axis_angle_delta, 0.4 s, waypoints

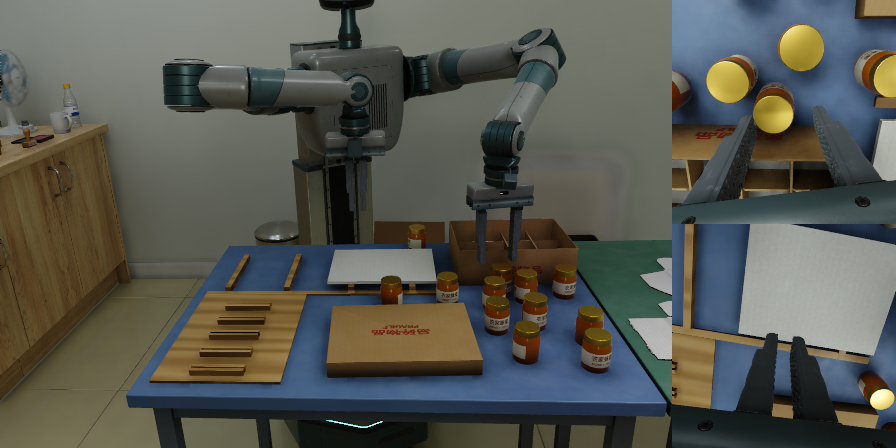R 464 -198 186, 0 0 -100, 48 88 -1, 14. L 675 31 84, -1 0 -100, -34 -94 0, 58. Base. Camera 1588 -747 603, -86 38 -35, 42 91 -5

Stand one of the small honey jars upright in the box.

right position: 0.0 0.0 0.0
left position: 0.8 0.9 -2.3; rotation: 0.01 0.00 1.00 5.5
base: 0.0 0.0 0.0
